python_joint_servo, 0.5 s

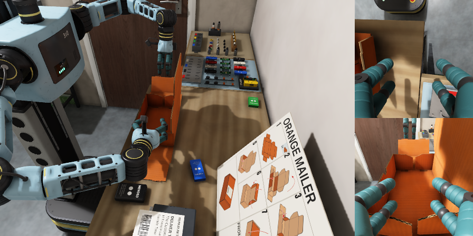R joints 42 62 -58 97 146 -59 -2, 446 -121 90, -2 96 -26, 100 2 0, 49, tips 18 -33 131, 19 33 131, -19 33 131, -19 -33 131. L joints 92 71 -92 114 99 -84 -46, 420 262 96, -3 -18 -98, -3 98 -18, 59, tips 19 39 135, 19 -36 135, -19 -36 135, -19 36 135. Torso joints 643. Base. Camera 613 -686 634, -11 74 -66, 99 14 0
right.servo_j([0.729, 1.077, -1.020, 1.696, 2.540, -1.024, -0.037])
right.gripper.move(0.049)
right.move_thumb(0.018, -0.033, 0.131)
right.move_index(0.019, 0.033, 0.131)
right.move_middle(-0.019, 0.033, 0.131)
right.move_ring(-0.019, -0.033, 0.131)
left.servo_j([1.606, 1.245, -1.607, 1.990, 1.734, -1.467, -0.810])
left.gripper.move(0.059)
left.move_thumb(0.019, 0.039, 0.135)
left.move_index(0.019, -0.036, 0.135)
left.move_middle(-0.019, -0.036, 0.135)
left.move_ring(-0.019, 0.036, 0.135)
torso.move(0.643)
base.move(0.000, 0.000, 0.000)

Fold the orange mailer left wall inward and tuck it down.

right.servo_j([0.725, 1.068, -1.023, 1.681, 2.540, -1.029, -0.042])
right.move_middle(-0.019, 0.038, 0.132)
right.move_ring(-0.019, -0.030, 0.131)
left.servo_j([1.606, 1.241, -1.608, 1.985, 1.735, -1.468, -0.811])
left.gripper.move(0.112)
left.move_thumb(0.019, 0.066, 0.131)
left.move_index(0.019, -0.066, 0.131)
left.move_middle(-0.019, -0.066, 0.131)
left.move_ring(-0.019, 0.066, 0.131)
